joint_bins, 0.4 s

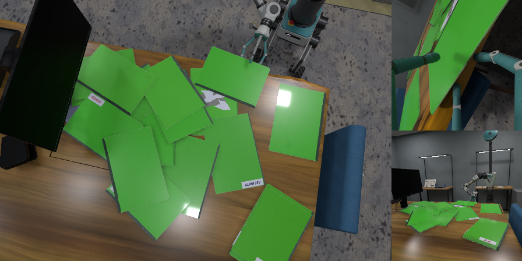R joints 43 50 -80 105 -36 -55 -76, 699 -183 6, 96 4 -29, -29 -1 -96, 65, tips 0 -39 199, 34 20 199, -34 20 199. Torso joints 262. Base. Camera 1491 -141 1418, -23 -10 -97, -43 90 1

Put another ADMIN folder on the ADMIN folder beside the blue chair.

133 127 130 129 136 129 122 95 128 128 128 128 128 128 128 128 128 128 128 128 128
